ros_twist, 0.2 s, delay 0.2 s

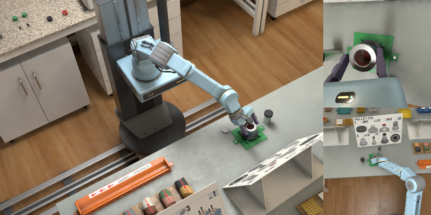R 708 172 59, 58 18 -79, 30 -95 0, 68. Camera 1551 -581 1649, -57 25 -78, 48 87 -8

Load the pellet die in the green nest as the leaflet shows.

twist: {linear: {x: 0.001, y: -0.005, z: 0.066}, angular: {x: 0.00, y: 0.00, z: 0.00}}
gripper: {position: 0.068}
